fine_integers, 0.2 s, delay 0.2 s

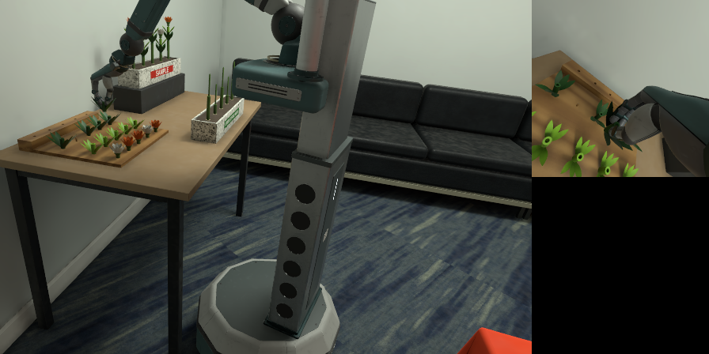R 687 108 908, 0 0 -100, 99 14 0, 5, tips 15 36 124, 25 55 126, 7 57 125. Base. Camera -341 1052 1281, 34 -84 -43, -90 -42 11
68707,10817,90806,-20579,-23737,-77,483,1505,3620,12436,2464,5513,12554,698,5692,12522,0,0,0

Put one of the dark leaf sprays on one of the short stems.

65510,1012,93369,-22328,-22040,3,0,1592,4478,12126,2334,5079,12376,661,5282,12343,-10,0,2
